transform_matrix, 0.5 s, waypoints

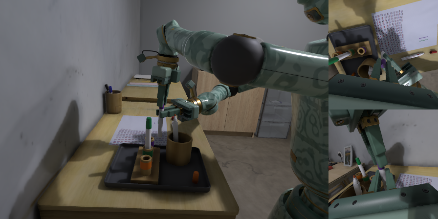R 624 101 123, 68 73 -5, 73 -68 0, 14. L 624 102 162, 8 -1 -100, -16 -99 -1, 14. Base. Camera 454 729 358, 23 -92 -32, -96 -27 6
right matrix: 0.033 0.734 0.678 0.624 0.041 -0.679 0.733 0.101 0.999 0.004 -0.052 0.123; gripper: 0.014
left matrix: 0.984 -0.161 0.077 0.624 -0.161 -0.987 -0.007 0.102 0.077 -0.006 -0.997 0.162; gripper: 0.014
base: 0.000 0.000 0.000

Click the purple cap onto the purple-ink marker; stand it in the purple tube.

right matrix: 0.032 0.734 0.678 0.623 0.040 -0.679 0.733 0.099 0.999 0.004 -0.051 0.123; gripper: 0.036
left matrix: 0.984 -0.161 0.071 0.624 -0.161 -0.987 -0.007 0.102 0.071 -0.004 -0.997 0.160; gripper: 0.000
